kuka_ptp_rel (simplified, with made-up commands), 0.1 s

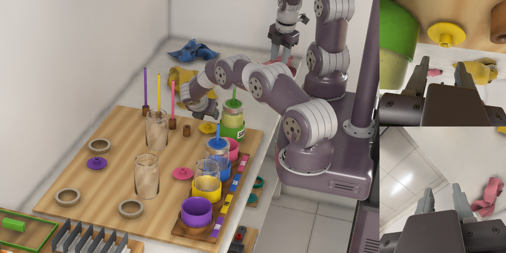R joints 58 3 31 115 0 23 -121, 239 -472 247, 8 -13 -99, 89 -44 13, 34. L joints -40 76 15 45 70 39 68, 440 -310 78, -10 -70 -71, 99 -13 0, 46. Torso joints 745. Base. Camera -24 1515 1211, 24 -81 -53, -96 -29 2

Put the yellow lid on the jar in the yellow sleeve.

R: PTP_REL {A1 0.01, A2 0.03, A3 0.01, A4 -0.06, A5 -0.01, A6 0.03, A7 0.00}
L: PTP_REL {A1 -0.01, A2 0.05, A3 -0.04, A4 -0.05, A5 -0.05, A6 0.01, A7 0.08}
